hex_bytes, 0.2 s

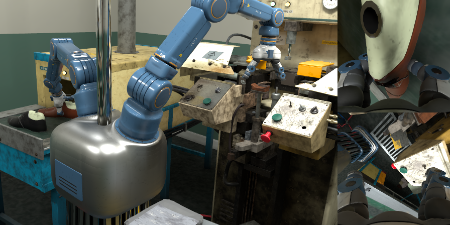R 385 230 1350, 0 100 0, 99 0 11, 115, tips 0 -72 116, 15 70 117, -15 70 117. L -592 578 1940, 7 85 52, 3 52 -86, 48, tips 0 36 114, 18 -34 117, -11 -37 116. Camera 1374, 1 29 96, 100 -4 0

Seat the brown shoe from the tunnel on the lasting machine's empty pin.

8008008008008008000008008008008008008008008008007E28187F183078F646B5E800800800800800800800800800
